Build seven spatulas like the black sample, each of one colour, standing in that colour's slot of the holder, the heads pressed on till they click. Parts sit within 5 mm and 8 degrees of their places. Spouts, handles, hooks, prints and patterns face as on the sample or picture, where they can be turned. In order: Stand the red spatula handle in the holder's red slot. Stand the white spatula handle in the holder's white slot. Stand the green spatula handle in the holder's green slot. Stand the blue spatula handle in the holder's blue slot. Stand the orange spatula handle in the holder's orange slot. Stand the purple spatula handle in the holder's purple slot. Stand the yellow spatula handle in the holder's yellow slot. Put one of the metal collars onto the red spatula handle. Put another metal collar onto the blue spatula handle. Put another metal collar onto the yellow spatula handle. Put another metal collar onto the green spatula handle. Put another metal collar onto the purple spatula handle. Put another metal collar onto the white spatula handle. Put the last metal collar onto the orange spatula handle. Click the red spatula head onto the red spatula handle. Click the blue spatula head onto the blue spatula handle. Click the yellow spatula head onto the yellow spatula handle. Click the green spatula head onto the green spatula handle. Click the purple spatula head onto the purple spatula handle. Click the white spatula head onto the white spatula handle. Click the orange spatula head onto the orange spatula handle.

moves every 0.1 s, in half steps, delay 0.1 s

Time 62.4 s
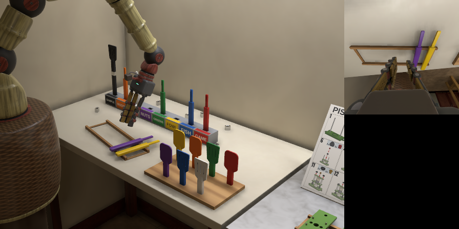C524 R458698668459587472562503421030e427552659

R514508433472504528500
R507502458481502516500
R502502478490500508500
R499500489495500503500
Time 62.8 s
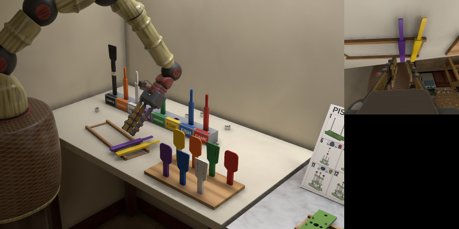C524 R461700656444572460559501419030e440567658

R499498498498500501500
hold
hold
hold
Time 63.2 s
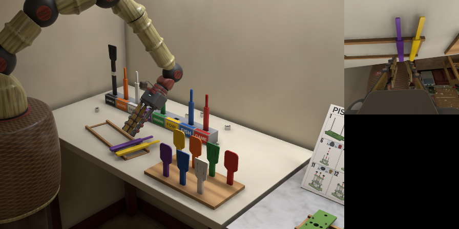C524 R461700655443571458559500419030e442569658

hold
hold
R494496500
R493496502
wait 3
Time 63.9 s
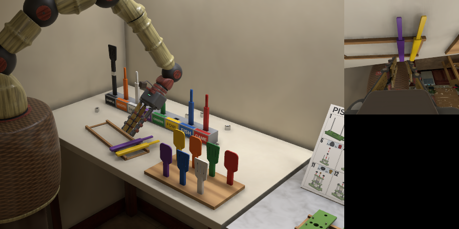C524 R461700656443571458559500419030e441569658

R498508499
R498520499
R498534499
R498540499
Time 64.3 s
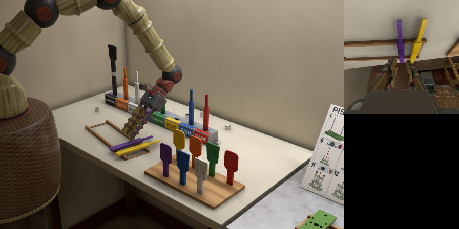C524 R461703656443571458559500419030e442570659

R498538499
R498530499
R496518499
R496508499
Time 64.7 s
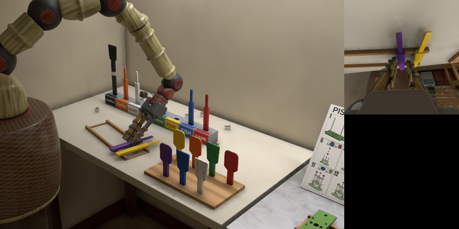C524 R461711656443571458559500419030e445577660

hold
R498498501
R498498501500498500470
hold
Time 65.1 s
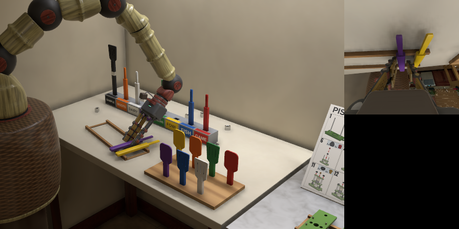C524 R461712656443571458559500419030e445578660

hold
hold
hold
hold
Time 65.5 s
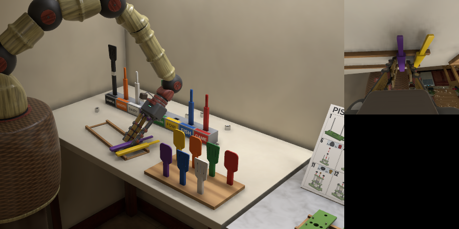C524 R461712656443571458560500420022e445578660

hold
hold
hold
hold
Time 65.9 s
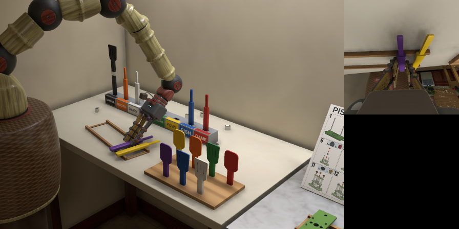C524 R461712656443571458560500420021e445578660

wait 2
R498480499
R498462501501502498500
R499440510506504493500
R500432525512506485500
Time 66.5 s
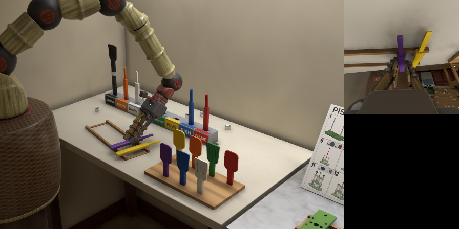C524 R461709656444571458559500420020e444575660

R507436558526512466500
R509448588537516446500
R513452605544512431500
R514452608546506423500
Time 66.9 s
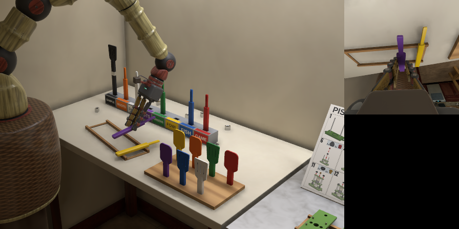C524 R463697666459588475553500415020e432555656

R515456599548502424500
R514460587549498426500
R513466576548496428500
R511464573548494428500
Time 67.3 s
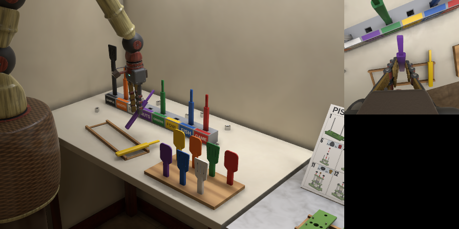C524 R466689687511599506551500414020e408535652

R509464575549494433500
R510458584547494440500
R508456593542490453500
R508462591521476477500
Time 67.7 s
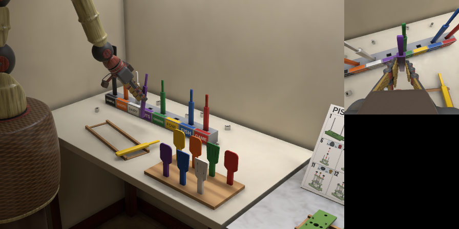C524 R468682702553576537555503416020e398534652

R508474577499466496500
R516492556489466503500
R517508538489476503500
R513516520494486500500
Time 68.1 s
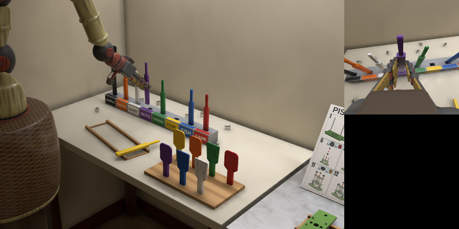C524 R471677719550570551571501430020e400536655

R508510510
hold
hold
hold
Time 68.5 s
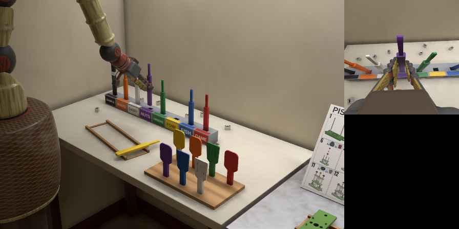C524 R473679722548571552574500433020e402538656

hold
R501498498
R502498499
hold
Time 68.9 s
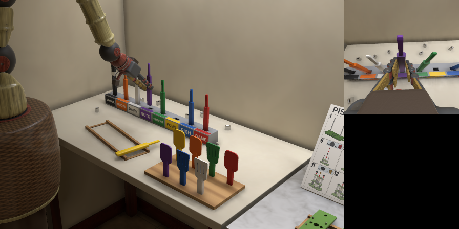C524 R473679721548571552574500433020e402538657

hold
R499498498
R499506498
R501514498
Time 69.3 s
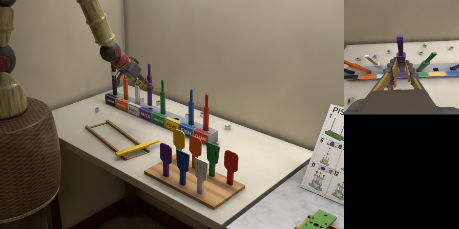C524 R473680721548571552574500433020e403538657

R500520500
R500520500
R499526498
R499534498
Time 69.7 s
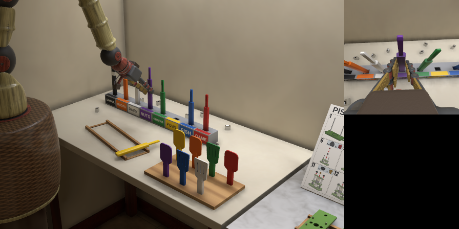C524 R473684722548571552574500433020e405541658

R499538498
R498534499
R497524497
R499510498
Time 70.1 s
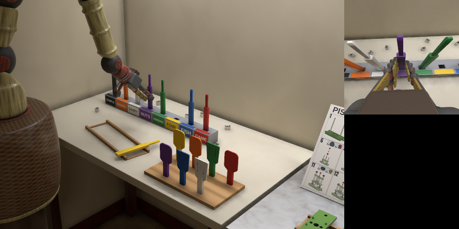C524 R473693722548571552574500433020e409547662

R499502498
hold
hold
R499500498499500502510
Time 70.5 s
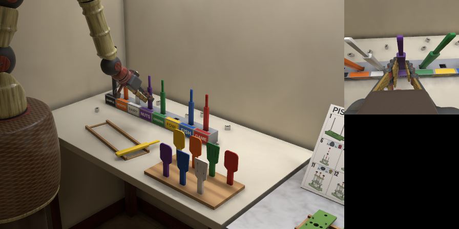C524 R473693722548571552574500433020e409548662

R499500498499500502509
hold
hold
hold
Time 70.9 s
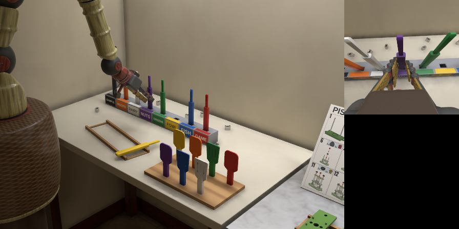C524 R473694722547571552574500433025e409548662

hold
R495488495
R489478487
R478464473501502498500
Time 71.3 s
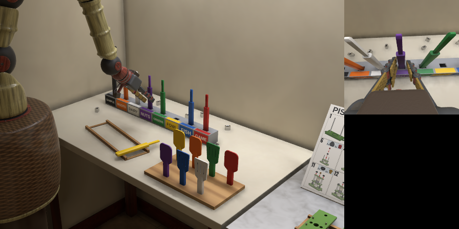C524 R473693721547571552574500433030e409547662

R469452461502506499500
R472458449507518498500
R484478438514534495500
R494504424506538500500
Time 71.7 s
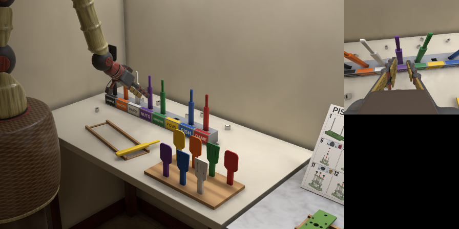C524 R467685713553569550568501426030e403540656

R504518410489526511500
R508522409474514528500
R505520414466508543500
R503516422462506550500
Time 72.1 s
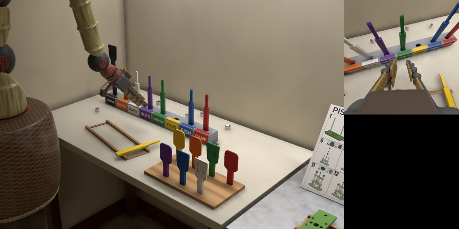C524 R468689694548582532554501416030e402536651

R500510440467504547500
R498508460476504535500
R498506468485502525500
R500504469487502519500
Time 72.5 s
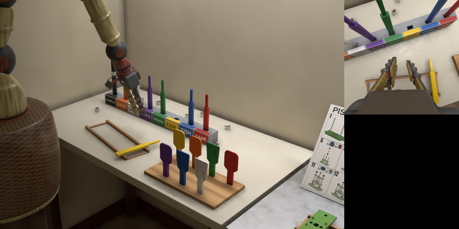C524 R467692685527595516552499415030e405535649

R501500473489502518500
R500502475489502518500
R498504477488502520500
R498504479488502520500
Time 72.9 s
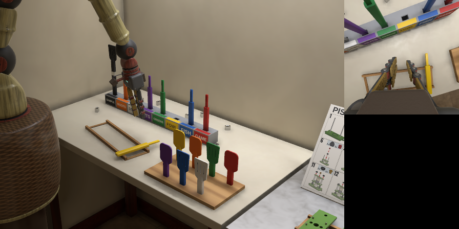C524 R467693680514599508551500414030e409535649

R498502479489502518500
R499508452481502530500
R498518408470500556500
R501524382463496569500
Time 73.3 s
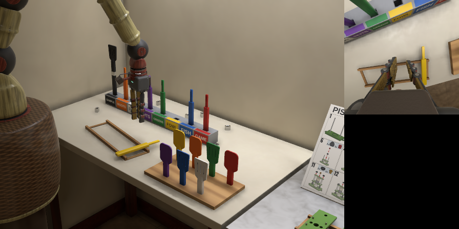C524 R467694672495600497550500414030e415539649

R503526381462488564500
R500520401466486549500
R495512428472486534500
R493504457480490519500
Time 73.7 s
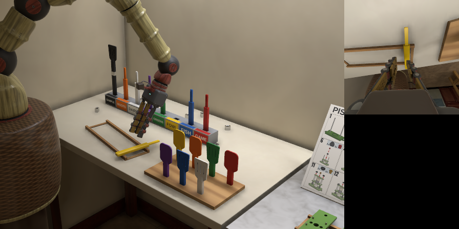C524 R468700649454584470557502418030e438559649

R496500478489494509500
R497500489495498505500
hold
hold
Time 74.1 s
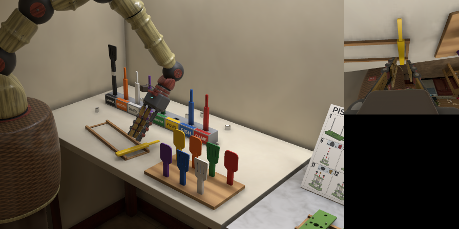C524 R468701646451580465559500419030e441563649

Re521490514
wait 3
R496496501
Re521488514
Re522488512
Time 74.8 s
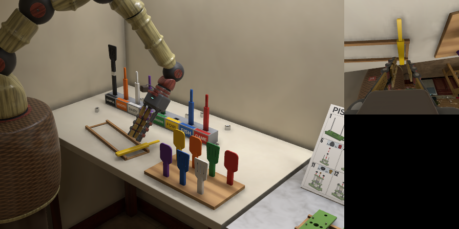C524 R468701646451580465559500419030e441563649

R496496499
hold
R496498499
R498506499
R498518499498498499500
R500532500
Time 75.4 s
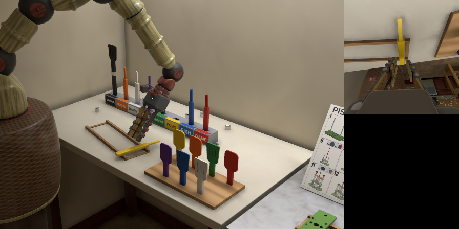C524 R467701646451580465559500419030e441563649

R498540499
R498538499
R496530499
R498516499
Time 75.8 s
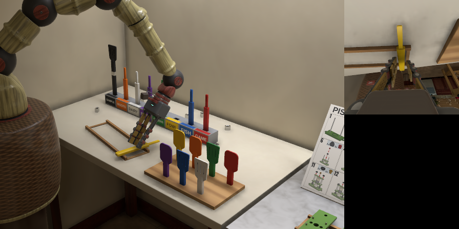C524 R468709646451579463559500420030e444570651

R498508499
hold
hold
R498496499501500498470
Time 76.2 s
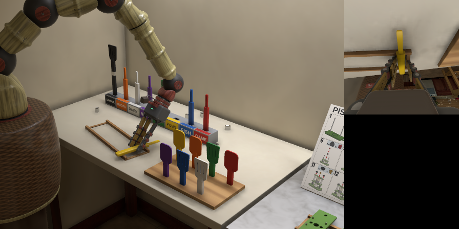C524 R468712646451579464559500420030e445572651

hold
hold
hold
hold
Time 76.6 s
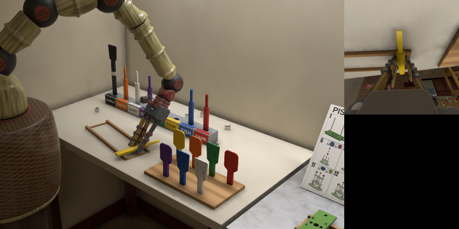C524 R468712646452580464559499420029e444571651

hold
hold
hold
hold
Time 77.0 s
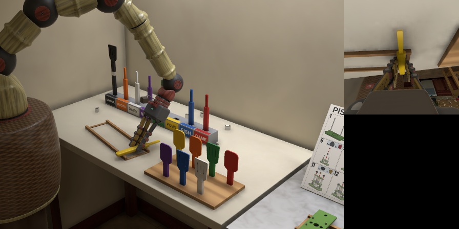C524 R468712646452580464559499420021e444571651

hold
R496482499
R498464501
R502444507505506495500
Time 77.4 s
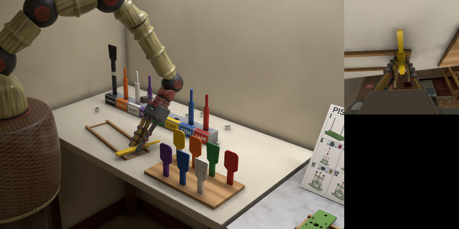C524 R468711646452580464559499420021e444571651

R508434517512514487500
R520442532521528468500
R534456551530538450500
R543462563535536433500
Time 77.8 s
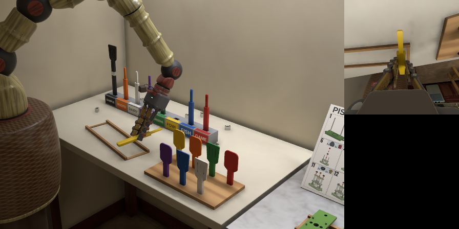C524 R470700649458587475551500414020e437558647

R548462569536526421500
R542464565533516416500
R539468556533508418500
R536470551535506418500
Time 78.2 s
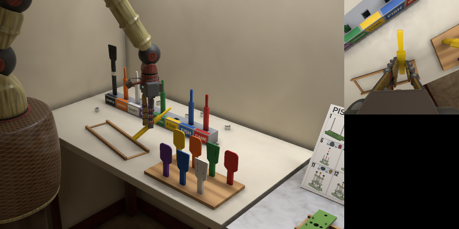C524 R479694662506600502533500406021e419539642

R536470549536504421500
R535466553539504426500
R539462564539502434500
R540460567530490450500
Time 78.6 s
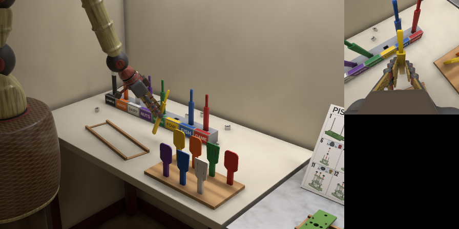C524 R488686674562574525531507405021e410540643

R542460567515472467500
R537466562501452482500
R530476550491438489500
R525488538487440494500
